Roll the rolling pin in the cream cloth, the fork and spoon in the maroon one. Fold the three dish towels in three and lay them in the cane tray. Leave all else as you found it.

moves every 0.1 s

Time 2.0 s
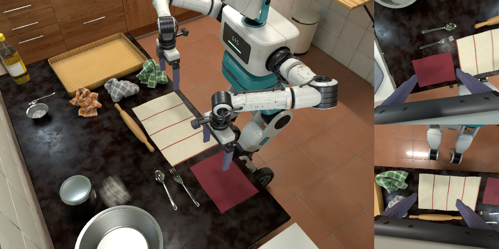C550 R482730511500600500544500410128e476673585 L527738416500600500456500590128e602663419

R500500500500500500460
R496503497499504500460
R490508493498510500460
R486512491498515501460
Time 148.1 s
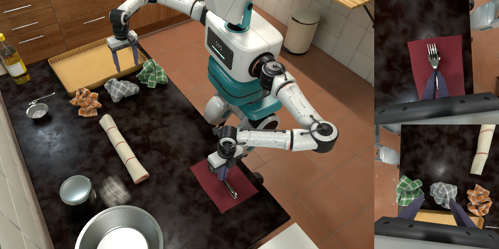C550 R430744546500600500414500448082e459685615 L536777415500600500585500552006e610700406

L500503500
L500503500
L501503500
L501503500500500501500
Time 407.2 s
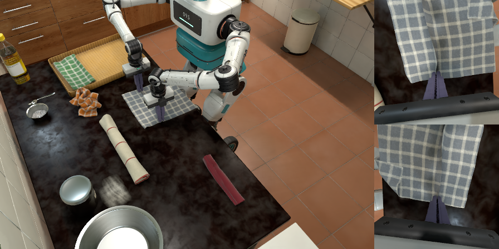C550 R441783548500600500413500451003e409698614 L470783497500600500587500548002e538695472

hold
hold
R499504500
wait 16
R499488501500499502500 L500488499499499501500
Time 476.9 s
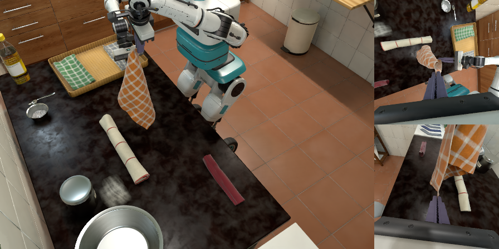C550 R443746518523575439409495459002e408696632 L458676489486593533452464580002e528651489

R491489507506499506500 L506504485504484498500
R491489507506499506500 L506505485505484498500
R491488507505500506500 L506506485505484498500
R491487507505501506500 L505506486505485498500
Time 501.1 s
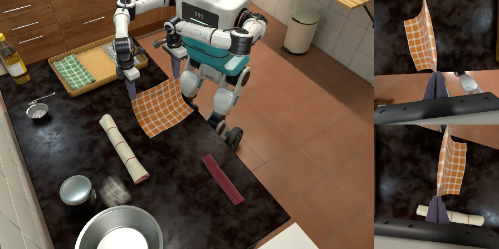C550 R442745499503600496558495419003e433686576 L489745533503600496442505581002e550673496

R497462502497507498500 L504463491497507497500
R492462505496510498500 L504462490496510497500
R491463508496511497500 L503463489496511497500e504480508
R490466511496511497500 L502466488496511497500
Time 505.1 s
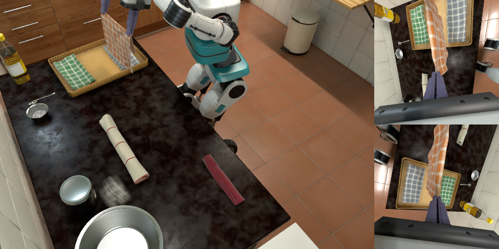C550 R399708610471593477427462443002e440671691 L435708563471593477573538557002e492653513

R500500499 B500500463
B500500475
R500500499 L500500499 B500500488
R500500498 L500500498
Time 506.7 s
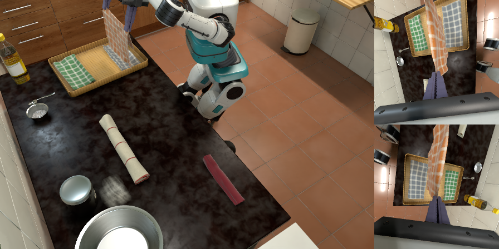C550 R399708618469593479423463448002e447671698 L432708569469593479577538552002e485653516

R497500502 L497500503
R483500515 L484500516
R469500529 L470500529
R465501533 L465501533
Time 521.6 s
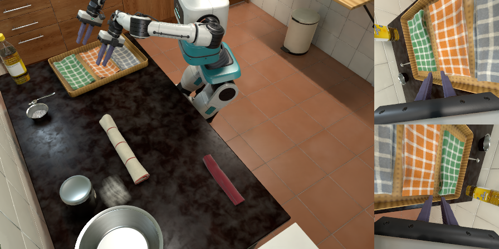C550 R352764622450580465435439455026e434700702 L388764575450580465566561545026e454681536

R482517484491501513500 L486518486491500513500e497508513
R490511490494500508500 L491510492495500508500
hold
hold
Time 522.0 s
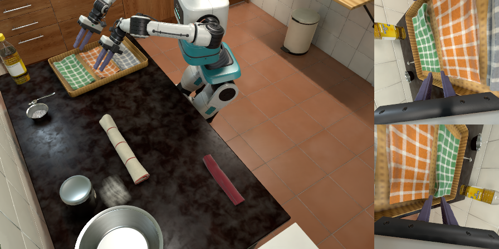C550 R348768619443572460441430459026e434705702 L384768572443572460559570541026e453684540

hold
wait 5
B500500501
B504500509
B512500524
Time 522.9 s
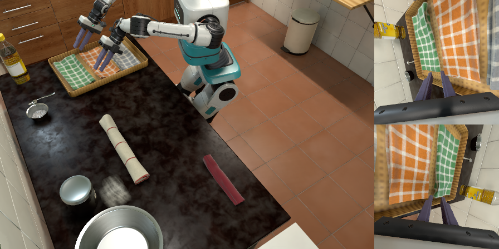C550 R347768617443572460441430459026e433705701 L385768571443572460558569542026e453684539

R499501498 L500502498 B518501535
B517501533
B510500519
R501498502 L500498502
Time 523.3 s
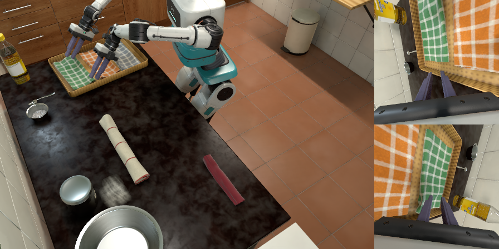C550 R341768598447572455445431454026e418705690 L382768556447572455555569547026e453684531

hold
L500500501
hold
hold
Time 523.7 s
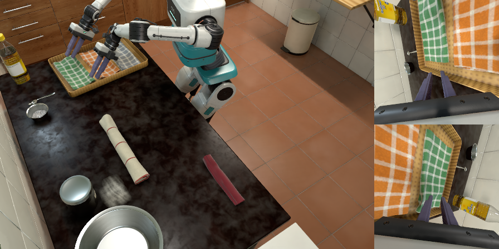C550 R341768600447572455445430454026e419705691 L382768557447572455555569547026e453684531

hold
R501499511504501495504 L497500508504501495500
R503499522508503491500 L494501516507503491500
R503498524509503489500 L493501517508503489500
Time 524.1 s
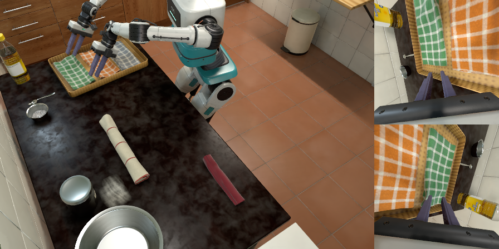C550 R342768606453579462438439451030e419703691 L380768561453579461562561550026e453685531

R503500522509503489500 L494502516509503489500
R502500518508503489500 L494502513509504489500
R502501514509503489500 L495502510509504490500
R502502510509503489500 L496501507509503490500
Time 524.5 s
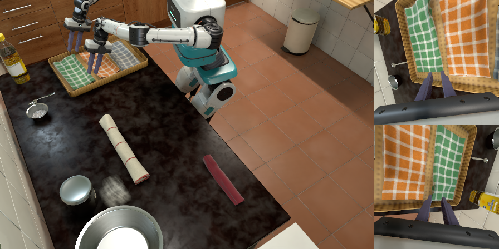C550 R343768613466590475427457447030e417700687 L378769567466591475573542553026e452688532

R502502507509503489500 L498502505508503489500
R501504504509502489500 L499504502508502489500
R500508501509500489500 L499507500508500489500
R498511499508500488500 L497510499508500489500
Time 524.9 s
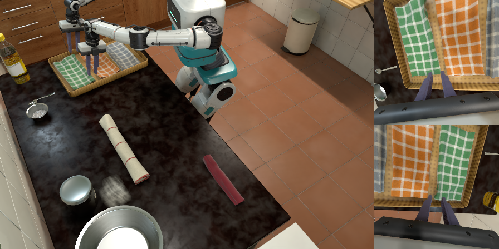C550 R343770614482598487420478444030e413698674 L377771567482598487580522556026e451694534

R497512498508500489500 L498511499508500489500
R499508498505500494500 L499507499505500494500
hold
hold
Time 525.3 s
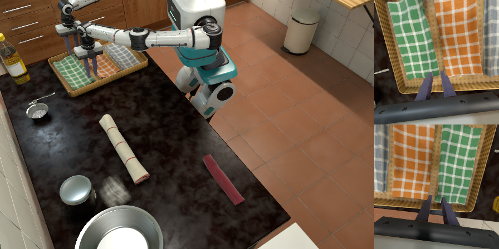C550 R343773614490599493419488443030e411700661 L377774567490599493582512557026e451698538

L499500499499500500500
hold
R499500500
hold
hold
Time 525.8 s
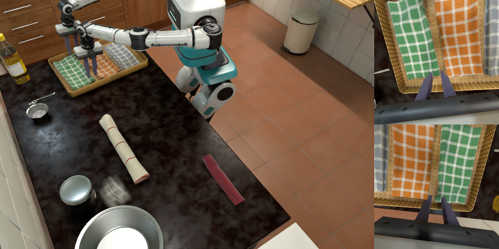C550 R343773614490599493419488443030e411700661 L377774567490599493582512557026e451698539

L500500500
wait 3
R499505500 L500505500501500500500
R499510500501500499500 L500509501
R498513500 L499511501501500499500
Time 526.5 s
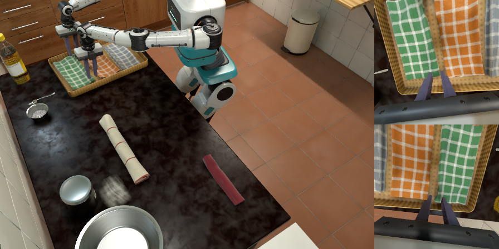C550 R342775614490599493419488443030e411701660 L377776567490599494582512557026e451700539

R498512500 L499511501
R498512500500500499500 L500510502
R499511499 L500510501
R500507499 L499506500
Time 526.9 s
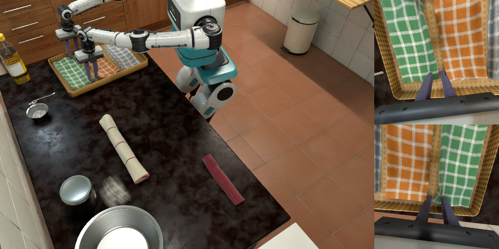C550 R342780614492599494418490443030e411704656 L377780568491599494582511557026e451703541

hold
hold
hold
L500500500500500499500
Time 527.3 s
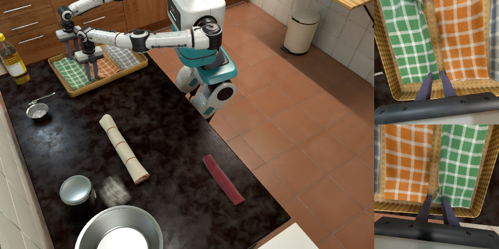C550 R342781614492599494418490443030e411704656 L376781568491599494582511557026e451703542

L500501500
R500501500
L500502500
R500501500 L500502500
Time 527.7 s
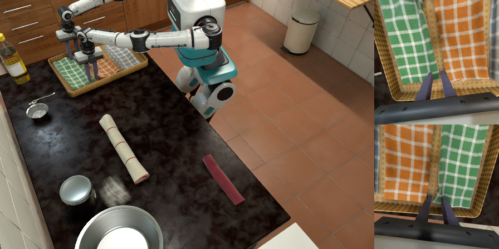C550 R342781614492599494418490443030e411704656 L376781568492599494582510557026e451704543

R500501500 L500502500
hold
R499501500
hold
R500501500
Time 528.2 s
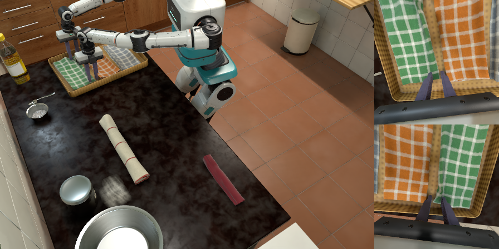C550 R341781614492599494418490443030e411705655 L376781568492599494582510557026e451704543

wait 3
L500502500
R500501500
R500502500
L500501500
hold
L500502500
hold
hold
R499502500500500500492 L499502499500500500492
R498502499
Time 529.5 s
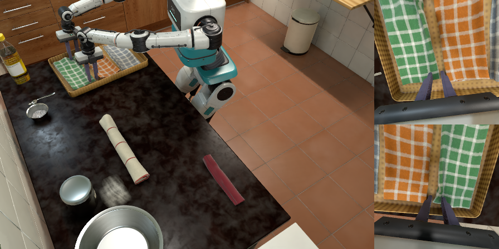C550 R341781614492599494418490443031e411705655 L376781568492599494582510557026e451704543

L498501498
R497502498500500500500 L497501498
R497502498500500500492 L497501498500500500492
R497502498 L497501498500500500492
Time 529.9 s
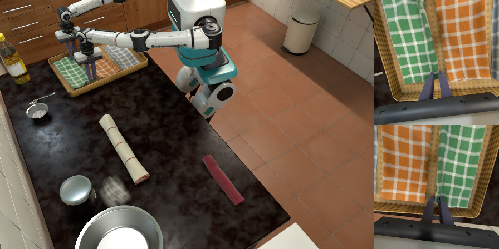C550 R340782613492599494418490443015e412705653 L375781567492599494582510557012e451704544

R498502498500500500494 L497502498500500500494
R498503498 L498502499500500500496
R498503499501500500497 L498502499
L498501499500500500497
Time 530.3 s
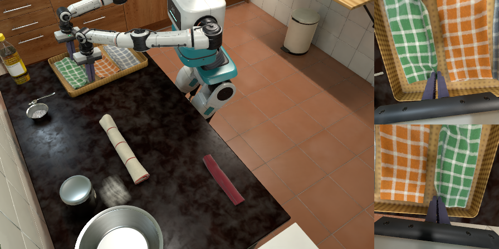C550 R340782612491599494418490443003e412705650 L375781566491599494582510557002e451705546

R499504500500500500497 L499501499
L500502499
R500503501
L499502499500500500497
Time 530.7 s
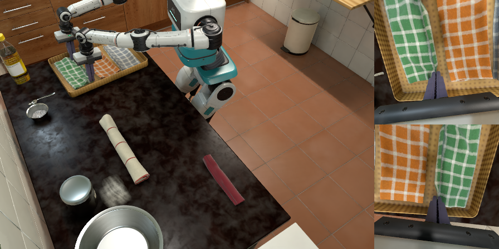C550 R340781612491599494418489443003e412705650 L375781566491599494582510557002e451705546

hold
hold
hold
R498496500499500502500 L499495499498500502500
R497489500498500504500 L498488498496500504500
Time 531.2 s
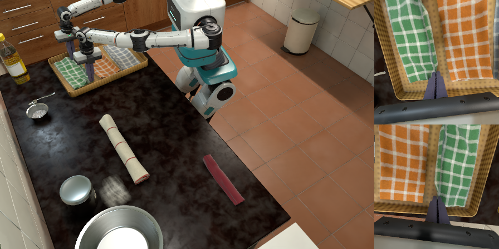C550 R339781612490599493418488443003e412705652 L374781566490599493582512557002e451704544

R497484499496500505500 L497484497496500505500
R498484499496500505500 L498485498497500505500
R499490499 L499491498498500503500
R499496500499500501500 L499497499
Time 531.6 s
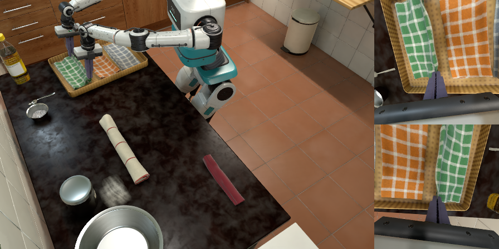C550 R339775612484598489420480444003e411702661 L373775565483598488581520556002e451699538

hold
hold
hold
hold
L500500500
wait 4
R496492497497501505500 L496491497496500505500
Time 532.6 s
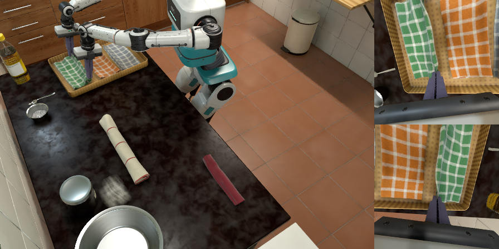C550 R338775612484598489420480444003e411702662 L373775565484598488581520556002e451699539

R492484494493501510500 L493483494493500510500
R491481493492500511500 L491480493492500511500
R491483492492500511500 L490482492493500511500
R489484492493500510500 L489483491493500510500
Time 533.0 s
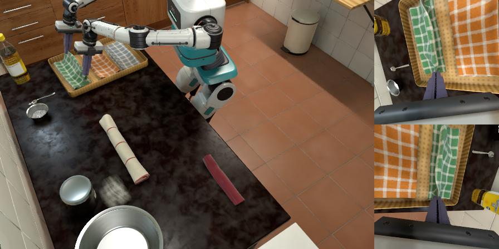C550 R335769609470593480423465447003e412699672 L370768563470593479577536553002e451693534

R489484491493499509500 L488483491494500509500e501486499
R488484490493500509500 L487484490494500508500
R487486491494500509500 L487484490494500508500
R487487490494500508500 L486486489494500508500
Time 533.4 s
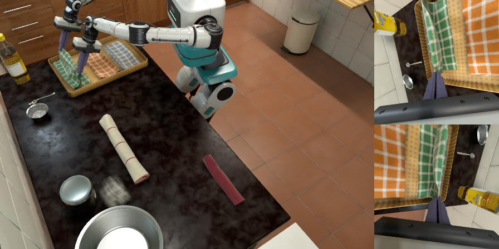C550 R329761605456585470430447452003e413699676 L364760558457585470570553548002e452688534

R486487490494500507500 L485487489494500508500
R486488490495500507500 L485488489495500508500
R486489489496500507500 L485488489495500507500
R485490489496500506500 L485490488496500505500
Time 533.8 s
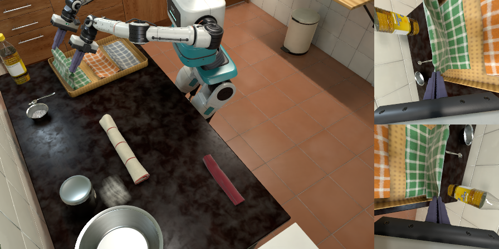C550 R323756600448577464436437456003e413699676 L357754553447577464563564544002e452687534

R486491490497500505500 L486491490497500504500
R492495494 L491495494
hold
hold
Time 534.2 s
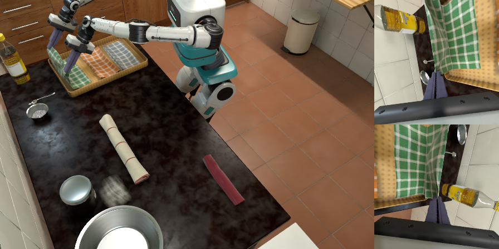C550 R319753598445574462439433458003e413700673 L353752551445574462561567542002e452687535

hold
hold
hold
hold
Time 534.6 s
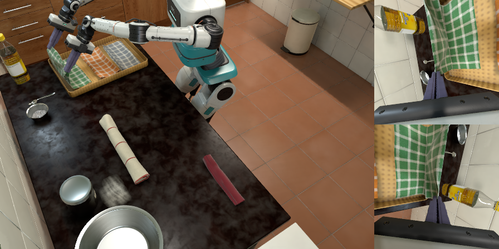C550 R320753598445574462439433458003e413700673 L353752551445574462561567542002e452687535

hold
hold
hold
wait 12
R499507500 L500508500
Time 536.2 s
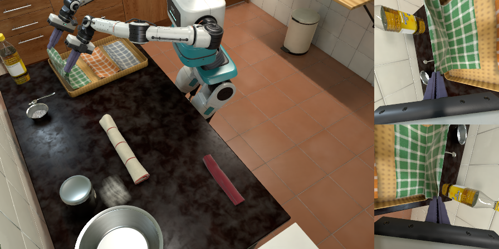C550 R320753598445574462439433458003e413700673 L353752551445574462561567542002e452687535

R499513501 L501516501
R500515502499500500500 L501517501
R501511503 L502512502
R504508504 L506508504e500498501
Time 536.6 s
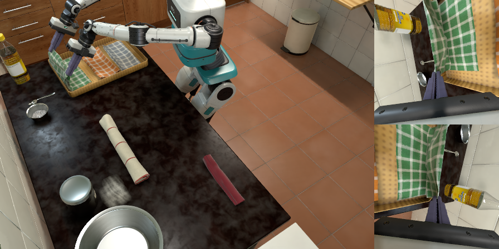C550 R320759598445574462439433458003e413702674 L354758551445574462561567542002e451691536

R508506506 L509506506
R512505509 L512504508
R513504510 L514504509
R513505510501500499500 L513505510
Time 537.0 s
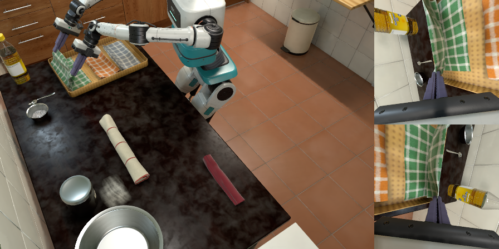C550 R324761602445574462439433458003e415703680 L359761555445574462561567542002e452689535

R512507509 L512506509500500499500
R510508508 L511508508501500499500
R510508508500500499500 L511508508501500499500
R510508508 L511509508
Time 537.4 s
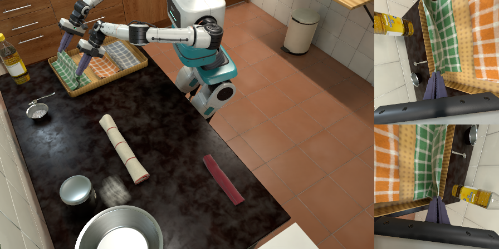C550 R329764605446575462438434458003e416703686 L364764558445575463562566543002e452689534

R510509508501500499500 L510509508500500499500
R509511507 L510511507501500499500
R509512506501500499500 L509511506
R508512506 L508512506500500499500
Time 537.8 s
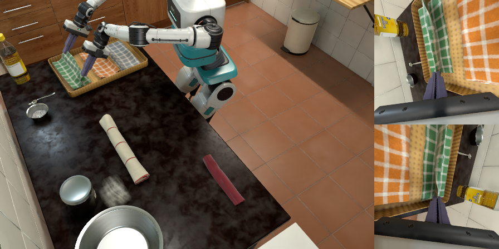C550 R334769608447576463437435457003e418705689 L368768562446576463562565543002e452690534

R507511506500500499500 L508512506
R506512506 L508513505
R506512505 L507513505e499504504
R506513505 L506513505e499504505
